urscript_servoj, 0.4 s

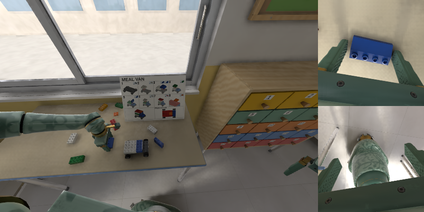R joints 107 98 -107 126 -128 111 -137, 295 -440 202, -16 1 -99, -76 -64 12, 110. L joints 74 68 -106 108 -132 66 -40, 379 361 14, 1 -1 -100, -94 -34 0, 77. Torso joints 297. Base. Camera 162 16 614, 68 14 -72, 20 -98 0
servoj([1.8661, 1.7027, -1.8713, 2.1996, -2.2263, 1.9302, -2.3842]) # right
rq_move(0) # right
servoj([1.2952, 1.1908, -1.8499, 1.8889, -2.3065, 1.1539, -0.6917]) # left
rq_move(76) # left
set_torso([0.297])
set_base([0.000, 0.000, 0.0000])

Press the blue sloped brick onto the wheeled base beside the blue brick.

servoj([1.2962, 1.1874, -1.8509, 1.8887, -2.3132, 1.1605, -0.6878]) # left
rq_move(141) # left
set_base([0.000, 0.000, 0.0001])
